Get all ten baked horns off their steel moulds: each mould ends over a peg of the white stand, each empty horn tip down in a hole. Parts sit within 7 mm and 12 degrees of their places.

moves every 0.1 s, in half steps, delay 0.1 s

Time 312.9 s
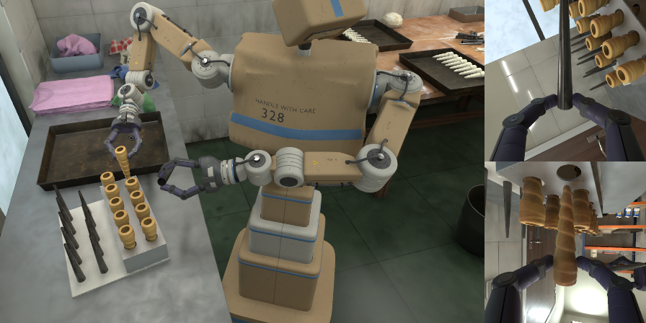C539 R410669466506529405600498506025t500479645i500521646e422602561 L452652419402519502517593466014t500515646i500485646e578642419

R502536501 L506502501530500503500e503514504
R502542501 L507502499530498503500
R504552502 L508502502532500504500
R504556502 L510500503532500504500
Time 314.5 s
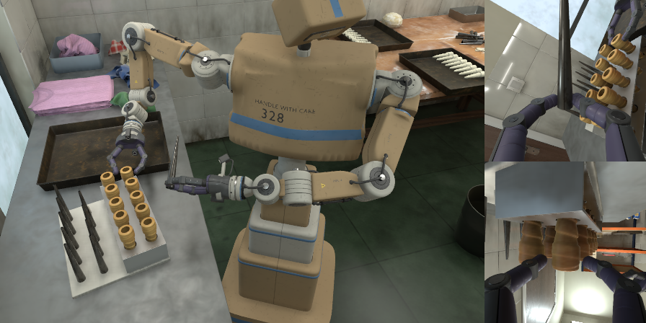C539 R411680466507528404600499507046t500468645i500531647e417609558 L457656420401506515513583555014t500515646i500485646e581657424

R512424473497484505500 L509504500530502500500
R517428468497484505500t500501500i500499500 L508502502530504500500
R519430465499484506500t500505499i500494499 L508502502530504500500
R522430464499482506500t500504500i500496500 L510504503530504498500
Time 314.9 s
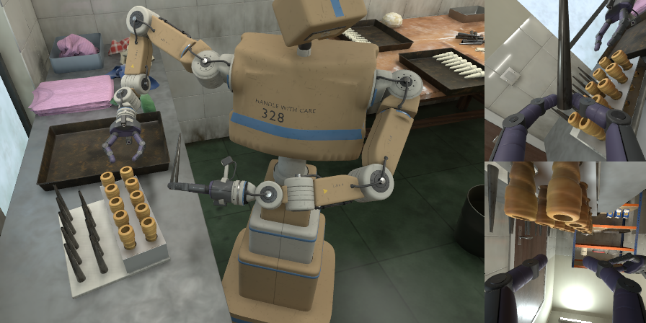C539 R414665459516527405598504518045t500469646i500531647e420600559 L458657419402502518515568572014t500515646i500484646e581659425

R527434462500482504500t500504499i500495499 L511502501530504498500
R530436461503484504500t500503500i500497500 L510504503530504498500
R531440462504484505500i500496499 L511504501530502498500
R532446465504484505500t500504501i500497501 L510502503529504497500
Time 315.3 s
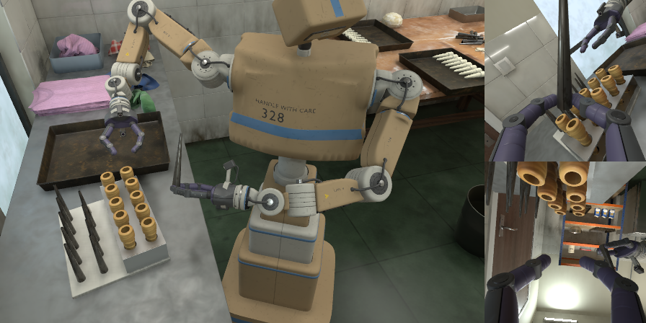C539 R419651451527530408595507530035t500474646i500525646e422595557 L460659420402499521518549585014t500515646i500484646e581662427

R534450466505486503500t500501500i500499500 L510502503529504497500
R538454468508488502500t500505499i500494499 L508504502529504497500
R541456470510488503500t500502500i500499500 L511504501530506498500
R542462473512488504500t500505499i500495499 L511504501530506498500
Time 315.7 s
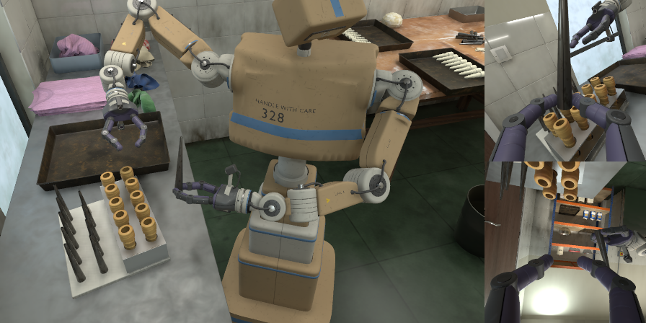C539 R427642443536536414591507541027t500478646i500521646e421591553 L461660420403496524522529593014t500515646i500484646e580663428

R543466475512490504500t500501500i500499500 L510502503530506498500
R544470478512492504500t500499500i500501501 L510502503529506497500
R545474479512492502500i500502501 L510502503529506497500
R544478481514492503500 L508502502527504496500
